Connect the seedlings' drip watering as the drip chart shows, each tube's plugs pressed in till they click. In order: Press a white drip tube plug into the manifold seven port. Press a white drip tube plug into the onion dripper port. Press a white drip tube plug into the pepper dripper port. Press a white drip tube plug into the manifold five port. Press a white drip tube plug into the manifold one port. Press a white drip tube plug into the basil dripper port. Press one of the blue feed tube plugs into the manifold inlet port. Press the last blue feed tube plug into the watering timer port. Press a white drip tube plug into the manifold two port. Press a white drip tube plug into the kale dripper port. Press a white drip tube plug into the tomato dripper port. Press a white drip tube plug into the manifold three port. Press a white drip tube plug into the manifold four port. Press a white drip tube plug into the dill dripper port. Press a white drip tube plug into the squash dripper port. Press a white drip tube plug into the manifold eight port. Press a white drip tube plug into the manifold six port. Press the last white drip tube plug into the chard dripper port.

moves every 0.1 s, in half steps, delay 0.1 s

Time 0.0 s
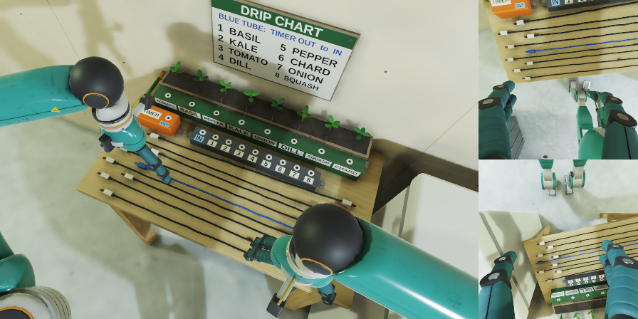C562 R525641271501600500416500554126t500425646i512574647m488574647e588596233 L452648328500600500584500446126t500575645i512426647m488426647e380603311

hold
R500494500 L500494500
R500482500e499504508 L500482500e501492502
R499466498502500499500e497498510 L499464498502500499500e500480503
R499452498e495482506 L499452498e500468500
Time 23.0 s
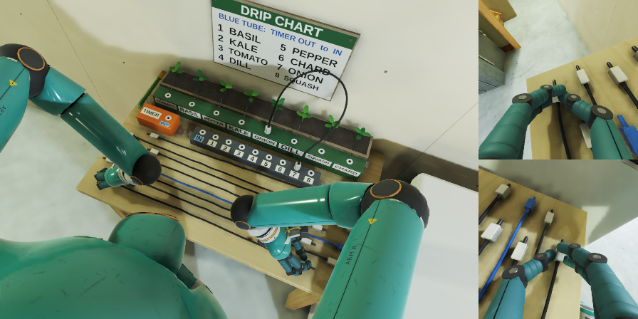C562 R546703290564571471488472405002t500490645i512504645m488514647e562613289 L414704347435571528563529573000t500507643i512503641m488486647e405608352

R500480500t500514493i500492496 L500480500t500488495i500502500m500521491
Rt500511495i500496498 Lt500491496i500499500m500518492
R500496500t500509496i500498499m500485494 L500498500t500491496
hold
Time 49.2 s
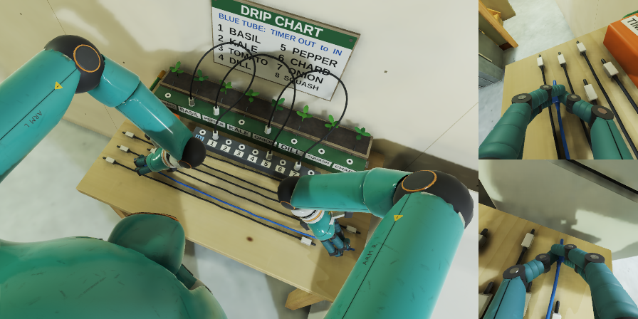C562 R572701300565571471489472405000t500492643i512498642m488514647e568600287 L439702356435570527561528574000t500508643i512502642m488486647e434600348

Li500501499
Lt500490496i500502499
Rt500511495i500498499
R498496501501502502500 L500496500500498497500
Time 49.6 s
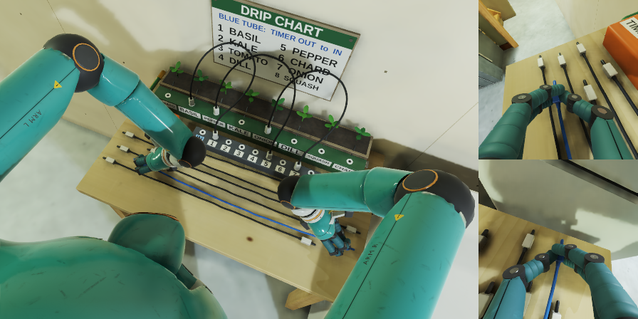C562 R572701300565571471489472405000t500491644i512498643m488513647e568600287 L439702356434570527561528574000t500509644i512501643m488486647e434600348

R497484502505506504500 L500484503500494493500
R495466506512516509500 L499464506499486486500
R492446509518528514500 L498442507499476476500
R484430512524536519500 L496426508499468468500
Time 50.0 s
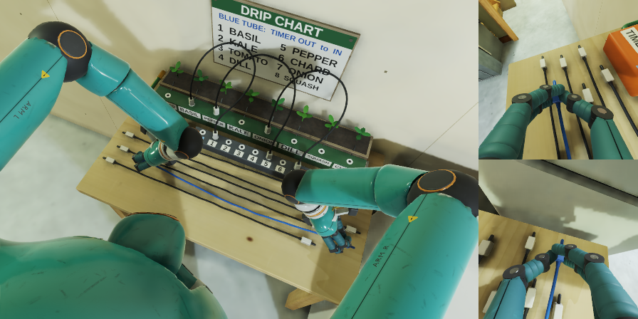C562 R571695301559575471482477404000t500491644i512498643m488514647e570596285 L439696357438575522558524578000t500509644i512501643m488486647e430595349

R478422514528540521500e539430453 L496418511498466464500t500488494i500503498m500518492
R472422516530542520500t500512495i500497498m500483493 L494420509497464462500t500487494i500504498m500519492
R460424520530542520500t500515493i500494497m500480492 L495424506497462462500t500489495i500503499m500518493
R450428523528542521500t500512494i500496498m500482492 L495428506498462464500i500502499
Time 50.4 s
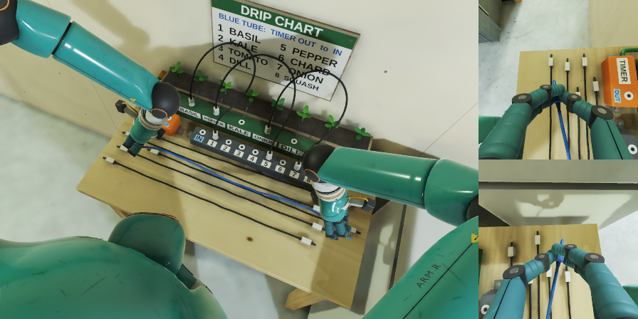C562 R565679304539589474457493410000t500491644i512498643m488514647e578582275 L438680358457590507540512591000t500509644i512502642m488486647e410579352

R441432525528542521500 L495432506499464463500m500517493
R433436528528542521500t500513494m500481492 L494436505499464463500e403462471
R421444532530542523500t500511495i500497499m500482493 L494442505497462462500e407470467
R413450538528540521500m500482492e496474495 L495452504497462462500
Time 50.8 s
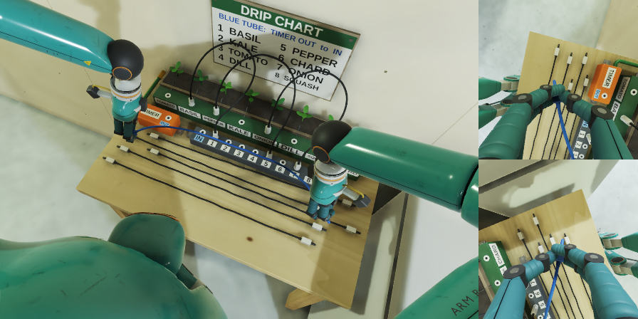C562 R551665311518597487431503427000t500491644i512498642m488514647e582574267 L438665359483598498516505599000t500509644i512502643m488486647e388569347

R406458541528540521500e489480508 L494460502498464464500
R401462548530538520500t500510496i500498499m500483493e482484519 L496462508501466464500
R401478555528534517500t500511495i500497498m500482492e474494535 L499476516503472468500
R405490567526528515500i500498499m500483493e463502551 L504488522506476471500
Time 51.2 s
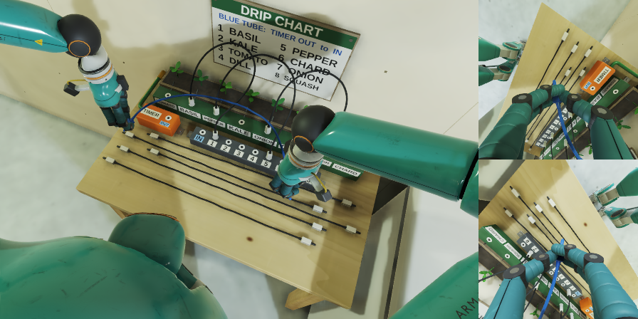C562 R530656320502600506413505451000t500491644i512498643m488513647e580570268 L438657360510599496491505599000t500509644i512502643m488486647e370566340

R408502577526522511500i500497498m500483492 L509498531507480472500
R408510584526520508500t500515492i500495497m500480490 L509506536506484475500
R407510586526520508500t500518490i500492495m500477489 L509506538509484476500
R408510584526518508500t500521488i500490494m500475487 L509506538510484477500
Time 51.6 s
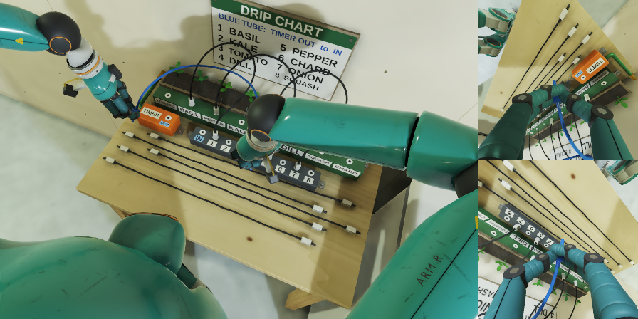C562 R510657338498597525406506467000t500491644i512497642m488513647e570571282 L440656367530595503478504597000t500509644i512502643m488487647e362568336

R408510584526518508500t500523486i500489493m500473486e427524560 L511506537510484477500
R411516585528518507500t500526484i500487492m500471484e422528556 L512510539510486477500t500490496m500518492
R418524584529516506500e420538550 L512520539512486476500
R430540580530512503500t500525485m500470484e425550544 L513536540516488478500
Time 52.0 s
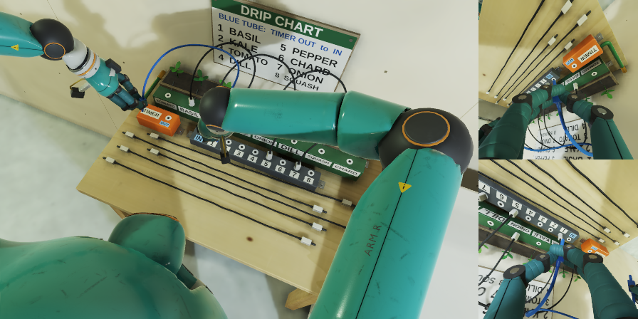C562 R490659357497590543402506481000t500492644i512495641m488513647e554577295 L443658376545588514467501595000t500509645i512502643m488487647e359571335

R450560573530506497500 L514558545522494483500t500486494i500504498m500520491
R468580564528504491500 L515576544525498486500t500483491i500507496m500522489
R482584556527502490500 L516580538524500489500t500480489i500509495m500525487e507576520
R489584546526500491500 L511580532523500490500t500476486i500512493m500528485e494602509
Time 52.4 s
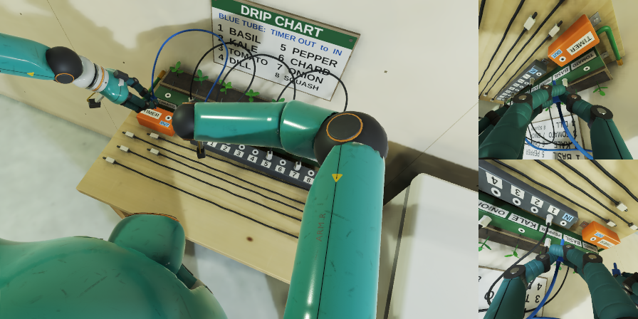C562 R480672372502580560401512488000t500492644i512495641m488513647e539590304 L447671385555579529463492593000t500509645i512503642m488487647e362578338

R494576532521498492500 L505576524518500491500t500474484i500513492m500531483e487604500
R498570517515500494500 L502568513515500494500e488592494
R503550508509500496500t500524486i500489493 L502548509510498497500
R504532502505500496500t500521489i500491495m500472486 L501528504506498498500t500475485i500511493
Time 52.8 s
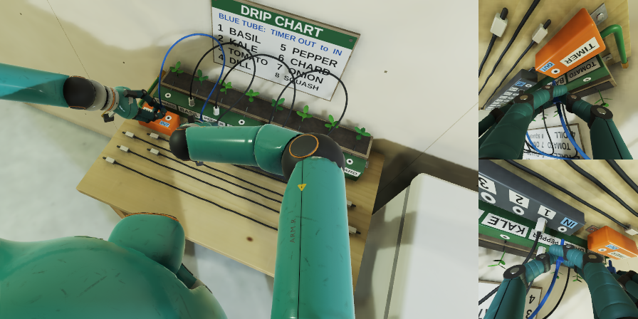C562 R479688379506571570402518490000t500492644i512495641m488513647e530605305 L449686390559571538462483591000t500508644i512505641m488487647e361598340

R502518499t500515493i500496498m500477489 L500516500t500481490i500507496m500527487
R500508497502500499500t500510496i500499500m500481491 Lt500487494i500503499m500522490
Rt500509496i500501500m500482492 Lt500491496i500499500m500519491
hold
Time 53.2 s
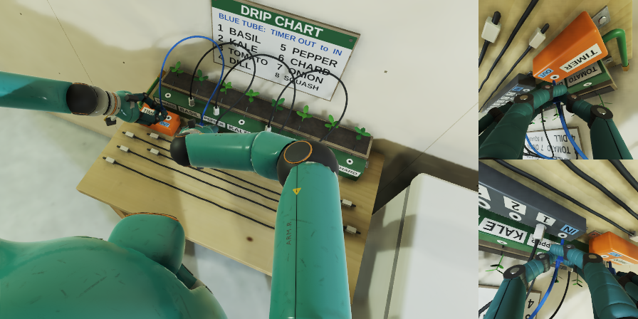C562 R479690379507570571402519490000t500490645i512497642m488513647e529609304 L449689390559570539462482591000t500509645i512504642m488487647e360604339

Li500501499
hold
hold
hold
R499502506499500496500 L505502504504500505500
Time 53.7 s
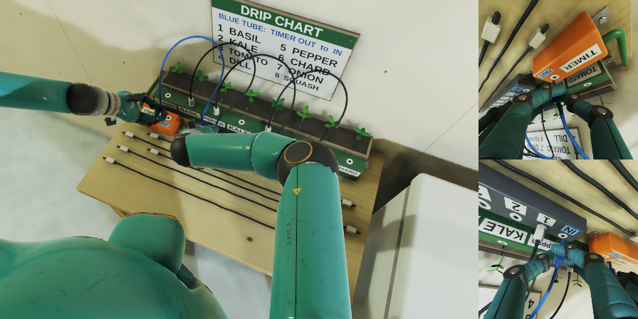C562 R479691379507570571402519490000t500490645i512497642m488513647e529609304 L449689390559570539462482591000t500510645i512503642m488487647e360604339

R498506511497500492500 L510506507504500509500
R497508510497500492500 L512508506503500508500
R499506506498500494500 L506506505502500506500
R500508503 L501508502
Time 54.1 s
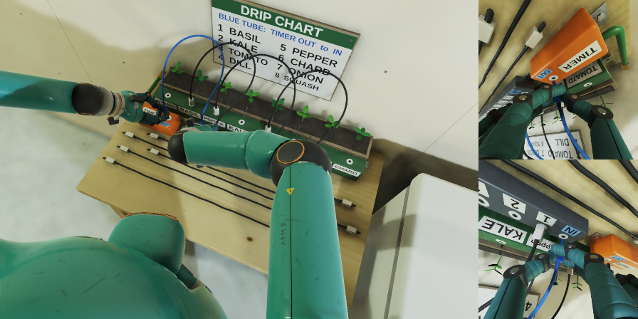C562 R479692380510571570403523490000t500490645i512497642m488513647e526610305 L450690391556572541463478590000t500510645i512503642m488487647e362605340

R500512500 L501510502
R499514498 L502514499
R500514500 L502514499
R500514500 L500514500
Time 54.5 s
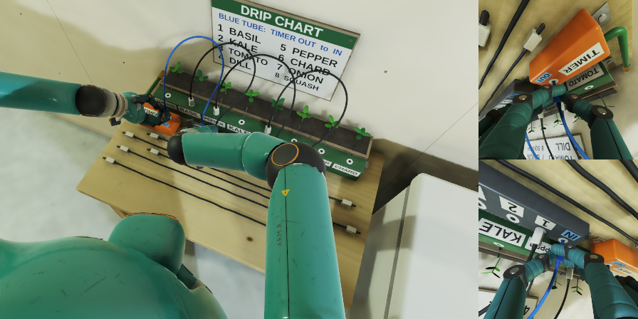C562 R479694380510571570404524490000t500490645i512497642m488513647e525611304 L451692391555573541463477590000t500510645i512503642m488487647e363607340

R502514499t500512495i500497499m500481492 L497516500500500500500t500487494i500503499m500519491
R500512500t500515492i500495497m500479490 Lt500484492i500505498m500521490
Rt500519490i500493496m500477488 Lt500480490i500507496m500523489
R500506500t500521488i500491495m500475487 L500506500t500477488i500509495m500526487
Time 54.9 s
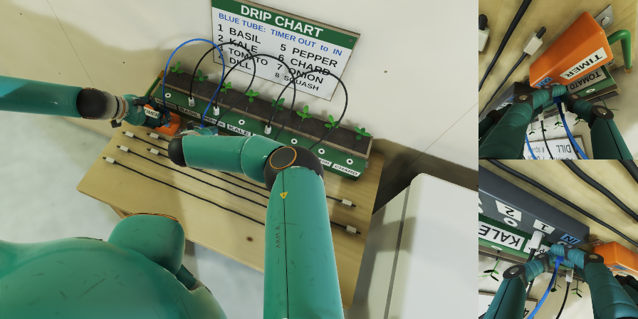C562 R479695380510570570403524490000t500490645i512497642m488513646e524613304 L451694391555572541463477590000t500510645i512504642m488488646e363609340

Rt500524487i500489494m500472485 Lt500475486i500510494m500528486
Rt500526485i500488493m500470484 Lt500473483i500512492m500530483
R500510500 L500510500
R498514501 L500514500t500473484
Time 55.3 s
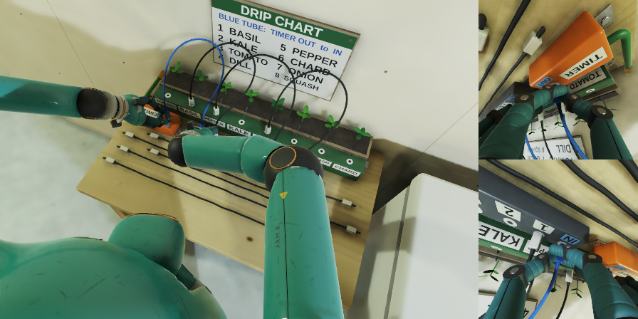C562 R479696380510570570403524490000t500491644i512495641m488512646e524613304 L451694391555572541463477590000t500509644i512505641m488488646e363609340

R498518501 L500518500i500511493m500531483
R500522500 L500522500
R500526500 L500528500
R500526503 L500530500
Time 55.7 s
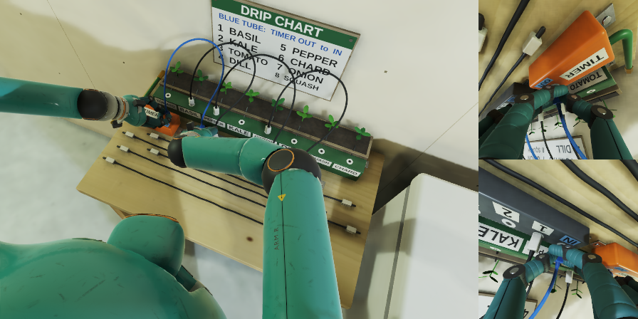C562 R479697380511570571404524490000t500491644i512494641m488512646e524614304 L451694392556572542463477590000t500509644i512506641m488487646e363610339

R500522500t500528482m500474487 L500522500t500472482m500527487
R500522500497498500500
hold
L500522500
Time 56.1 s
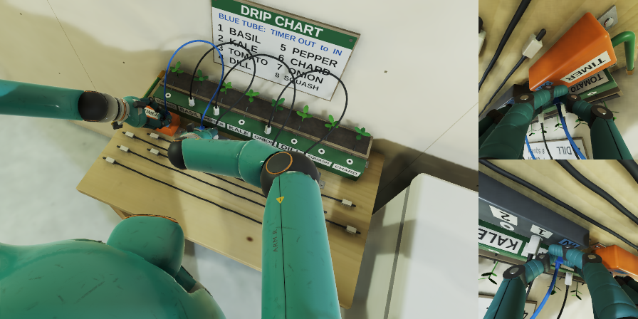C562 R479697380511569571404525490000t500491644i512494641m488513646e523615303 L451696392556571542463476590000t500508644i512506641m488487646e363611339

R498520501t500521488i500492495m500479491 Lt500478488i500508495m500521491
R498514501t500508497i500497499m500492498 L500514500t500492497i500503499m500508498
R498506501t500499500i500501500m500501500 L500508500t500501500i500499500m500499500
R501500502t500498500i500502500m500502500e497490502 L500502500t500502500i500498500m500498500
R501490502t500498499i500504500m500503499e497484502 L501492502t500502499i500496500m500497499
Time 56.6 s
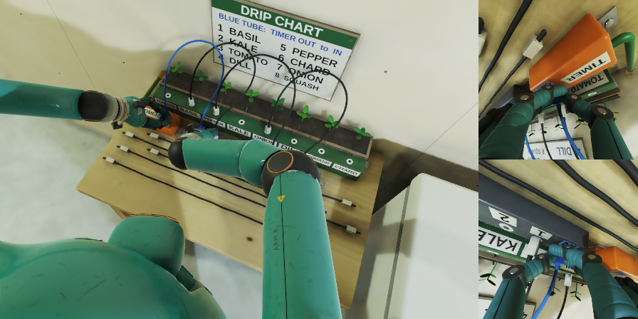C562 R479698380510570570404524489000t500490644i512494641m488513647e524615304 L451696391556572541463477590000t500510644i512505641m488486647e363611340

R500488503t500497500i500505501m500503500 L501488502t500503499i500495500m500497499
R500490500t500486501i500522504m500512500 L499490498t500513501i500480504m500488500
R499488496t500483501i500525505 L496490495t500513502i500479505m500488500
R499486488t500483501i500524505m500507500 L491488492t500511502i500477505m500492501
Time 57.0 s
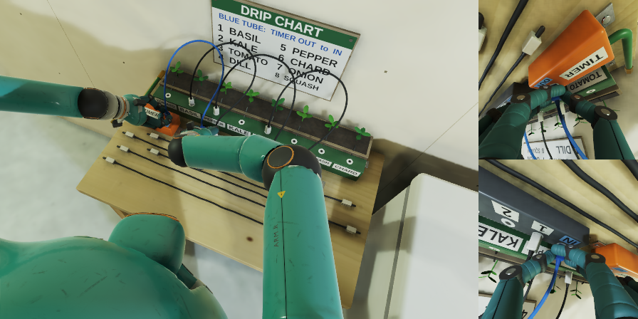C562 R479696381510570570404525489007t500486644i512500642m488518646e524613304 L451694392555572541463477590007t500514644i512499641m488481646e363609340

R498480481496498498500t500487501i500517503 L483480488500502503500i500485503m500499500
R499476468492496496500t500491501i500508502 L474476479498504507500t500503500
R504466449487490492500 L467466470496508515500i500495501
R512460433479486488500t500499500i500501500 L460462460495512524500
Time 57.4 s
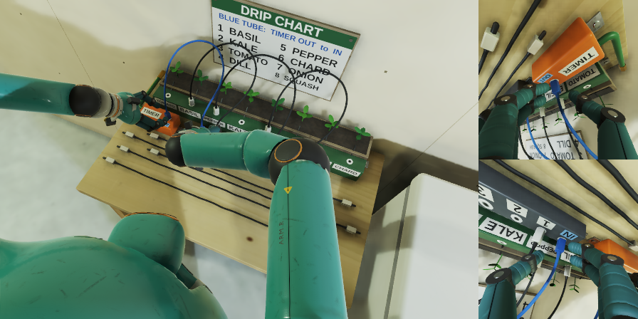C562 R478691377510572569404526487039t500469645i512524646m488525647e526608305 L447689389554574540465476590032t500525646i512478646m488474647e360604338

R529462428471480484500t500505500 L462466456494518532500
R540474427464476482500t500507500 L468478454493520538500
R551482429460474480500e537430492 L475484456493522540500
R554484429460472480500e530434490 L477488457493524543500
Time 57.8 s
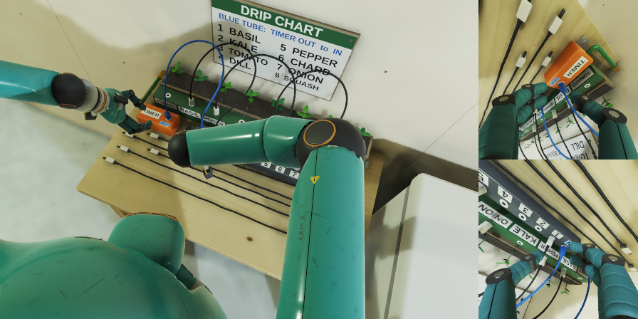C562 R485683360510585553412532465037t500471646i512525646m488525647e537590304 L438682379539587532484472595034t500526645i512475647m488475647e358588338

R554484429462472479500 L476488458493524543500
R554484429460472477500t500501500 L477490457493524543500
R557486429459472479500 L479492458493524543500
R558490431459472479500 L480494460493522543500e540482523
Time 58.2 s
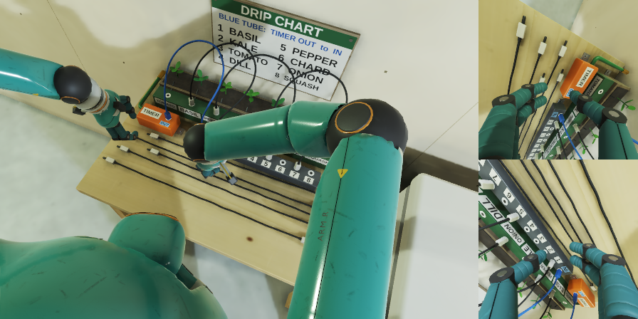C562 R497680344516594530427531439035t500474646i512525646m488525647e543579301 L432679370515596523510475596034t500526645i512475647m488475647e363582340

R563498435459472479500 L477502467493522543500e546486525
R571510439459472479500 L478512474493522543500
R579520443460472477500 L478522484493522543500
R585530443460472477500 L476532488493522543500
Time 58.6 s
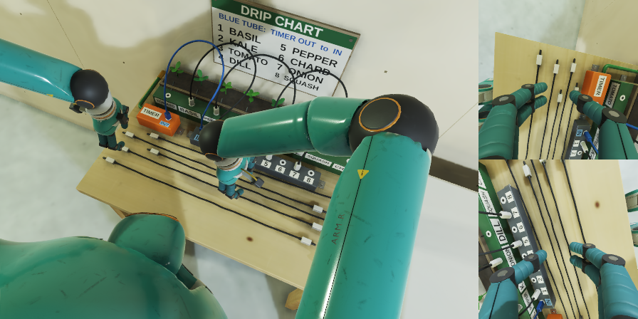C562 R509679331525596509443522420034t500474645i512525646m488525647e546576299 L427679364491598519529484594034t500526645i512475647m488475647e371581344

R586532445462472479500 L475534494494522542500
R587532447462472479500e510520500 L475534494494522542500
R586532445462472479500e504522502 L476536491494524542500
R585534446462472479500e502530503 L474536489494524542500
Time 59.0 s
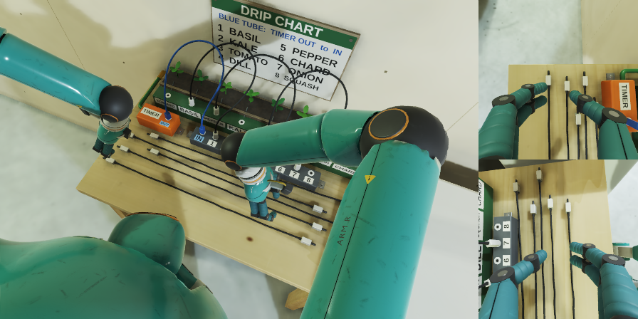C562 R528685318540591488464504407034t500474645i512525646m488525647e550580298 L421686362464591519547500588034t500526645i512475647m488475647e384585350

R580536450463474478500e498536504 L477536492495522539500
R569538455467476480500 L480540493495520536500
R547540469472480483500e496554505 L486544495496516531500
R527544482479484488500e498564504 L494544495497512522500
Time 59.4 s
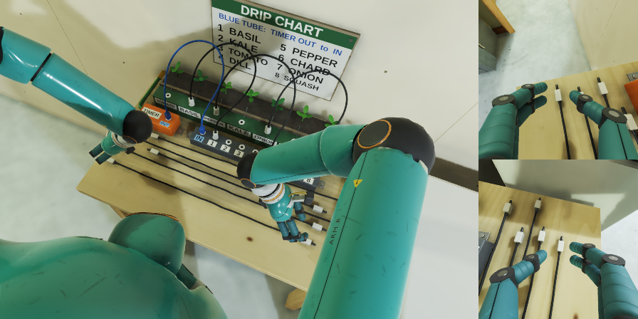C562 R545693307557578474481482403034t500474645i512525646m488525647e550587299 L416694360443578524559519579034t500526645i512475647m488475647e398594353

R510536493487490492500e494552502 L498536497498508514500
R502524499494494495500 L500524500499504508500
L500512500
R499506498 L499506498
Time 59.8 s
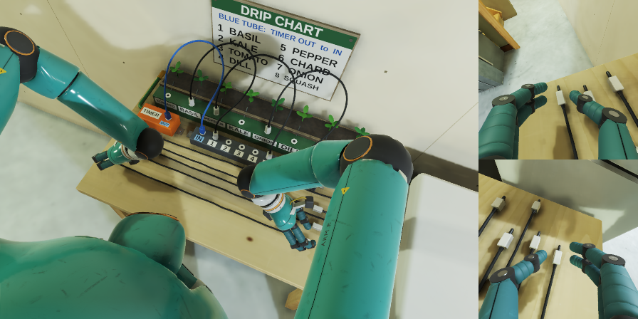C562 R549699305564571471488472405034t500474645i512525646m488525647e549598299 L415701360435571527561528574034t500526645i512475647m488475647e405602353

R500502500500500500500
hold
Rt500504500i500496500m500496500 L500502500t500496500i500505500m500504500
R499510498500498500500t500505500m500495500 L500510500500502500500t500495500m500505500
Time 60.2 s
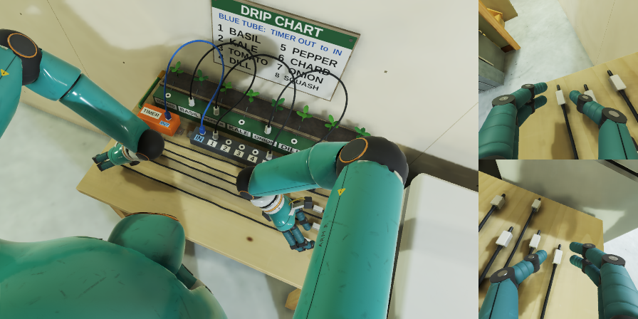C562 R549700305564571471488471405034t500474645i512525646m488525647e549599299 L414702360435571526561528574034t500526645i512475647m488475647e406602353

R498520497t500505500i500495500m500495500 L501520502i500506500m500505500
R499522496t500505500i500495500m500495500 L500522500t500495500i500506500m500505500
R499518498t500505500i500495500m500495500e505520496 L502516499t500495500i500506500m500505500
R500514500t500505500i500495500m500495500e510522493 L500512500t500495500i500506500m500505500
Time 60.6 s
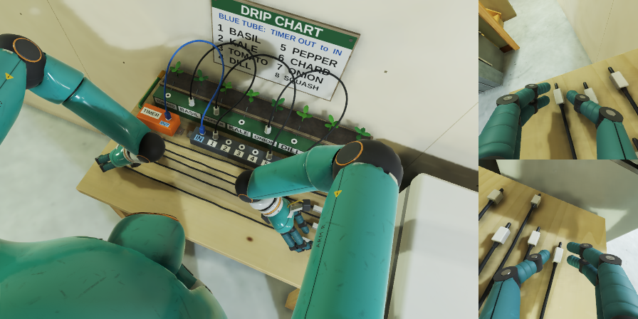C562 R548704304565571471489471405023t500480645i512520646m488520647e548602299 L414705360435571527561528574022t500520645i512482647m488481647e407605352

R500510500500498500500t500505500i500495500m500495500e510518493 L500510500t500495500i500506500m500505500
R500504500t500505500i500495500m500495500e506510495 L500506500t500495500i500506500m500505500
R500504500t500505500i500495500m500495500 Lt500495500i500506500m500505500
R500504500t500505500i500495500m500495500 L500504500t500495500i500506500m500505500
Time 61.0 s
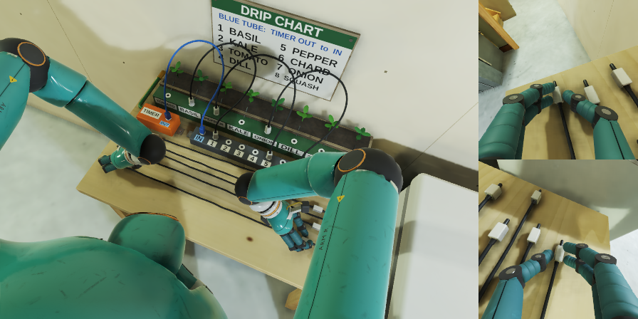C562 R548706304565571472490471405011t500486645i512514646m488514647e550605298 L415707360435571527561528574010t500514645i512489647m488486647e407606352

Rt500501500i500495500m500499500 Lt500501500i500506500m500501500
Rt500499500i500495500 Lt500495498i500505498m500506498
Ri500495500m500500499 Lt500482491i500514493m500515493
Ri500495500 Lt500471483i500521487m500523488
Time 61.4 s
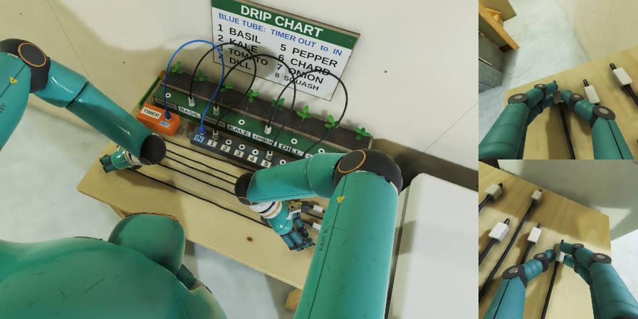C562 R548706305565571472490472405007t500487646i512509647m488514647e550605298 L415707360435571527561528574007t500513646i512492648m488487647e407606352

Rt500506498i500496498m500494498 Lt500469480i500522487m500526486
R498500501t500519491i500487493m500484494 L502500499t500472482i500517490m500527486
R498496501t500529483i500479488m500476489 L502494499t500475485i500513493m500530485
R498486501t500530481i500479488m500474487 L502486499m500530484
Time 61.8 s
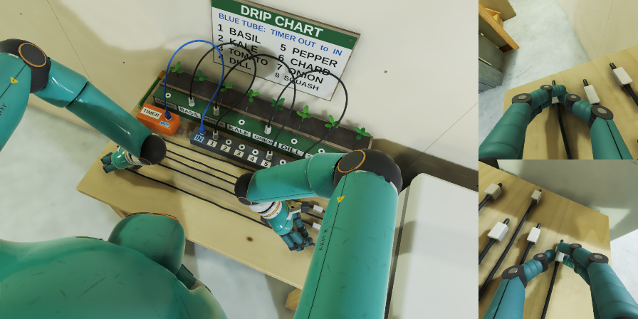C562 R548706304565571472490471405001t500490645i512503644m488513647e550605298 L415707360435571527561529574000t500507643i512503641m488486647e407606352

R498478501t500525485i500487492 L500478500t500481490i500508496m500527487
R500476500t500518491i500493497m500476489 L500476500t500486494i500504499m500523490
R500482500t500512494i500498499m500480491 L500482500t500492497i500500501m500518493
R500490500t500509497i500500501m500483493 L502490499
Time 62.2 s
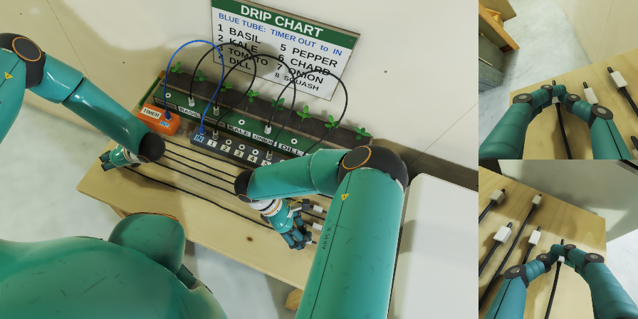C562 R548702305565571472490472405000t500493643i512497641m488514647e551602298 L415703360435571527561528574000t500508643i512503642m488486647e406604353

Rt500510496i500499500
hold
L498500501
R500498500500502500500 L498498501
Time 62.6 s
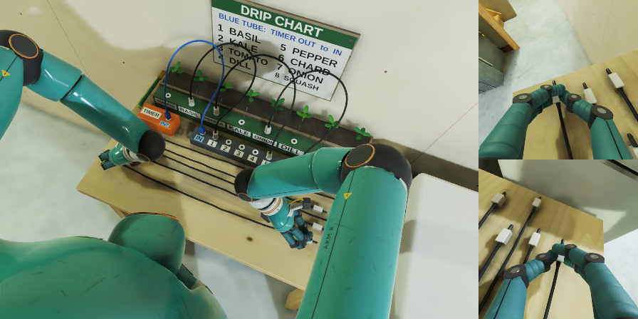C562 R548701305565571472490471405000t500491645i512499643m488514647e551601298 L415702360435571527561528574000t500509644i512502643m488486647e406603353

R500486503502506506500 L502486503501496494500e494482502
R500472507507510512500 L505470506500488487500e480466503
R502450513511516522500 L510446510500478477500e454444499
R503432518516524531500 L512428513501468469500
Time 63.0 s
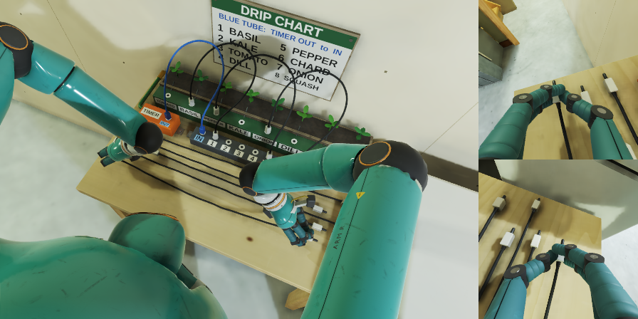C562 R548697306559576471486474404000t500491645i512499643m488514647e554598297 L416697361438575523558524577000t500509644i512502643m488486647e404599353

R501420522519528536500t500512494i500497498m500482492 L515416514502464463500
R496422521518530537500 L517416510501462462500
R488422521519530538500e562440433 L525418506501460462500
R484424522519532538500 L530424503501460462500t500488494i500502498m500518491
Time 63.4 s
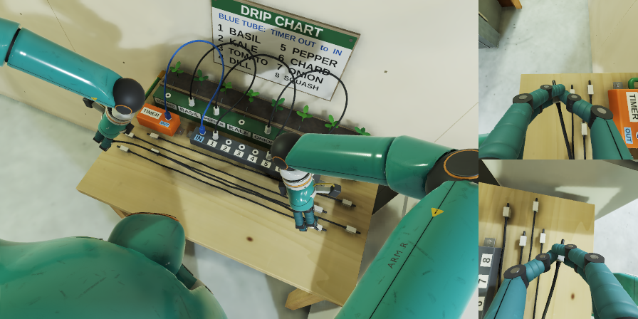C562 R546678311527593475470483406000t500491644i512498642m488514647e572579281 L421678363459591508537508593000t500509644i512502643m488486647e384581349

R480430523519530538500t500511495i500498499 L533430497501462462500t500489495m500518492
R476436521519530538500m500481492 L538434494501462462500t500490495i500501499m500517492
R468442521521530537500m500482492 L544440492503460460500
R462450523521530537500m500481491 L548450487503460460500
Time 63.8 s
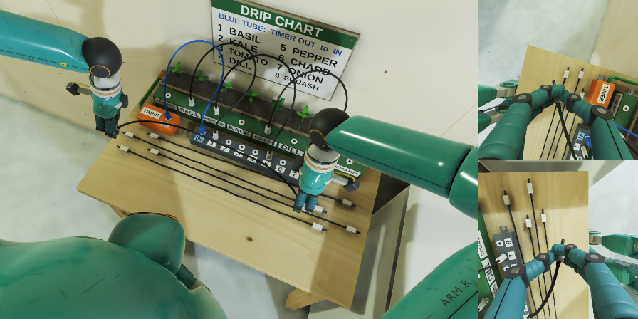C562 R540664316495599487454486412000t500491644i512498643m488514647e582574267 L430663361485599501510500600000t500509644i512502642m488487647e372575343

R459458531519530536500e521496462 L553460487501464462500
R457464543519528536500t500515492i500495497m500479490e515500474 L562468489502466463500
R454474565520522530500t500514493e503510500 L574482495506470465500e500494500
R455486587521518524500t500512495i500497499m500481492e492520526 L586498501509476468500
